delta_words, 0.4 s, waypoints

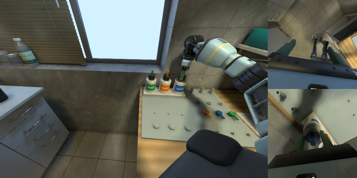R 321 307 556, 0 100 -1, -51 0 -86, 52. L -321 109 -24, 0 100 0, 84 0 54, 110. Base. Head -33 36. Camera 459, 0 59 80, 100 0 0

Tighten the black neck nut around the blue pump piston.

R right 0 ccw 28 L right 0 B500500500
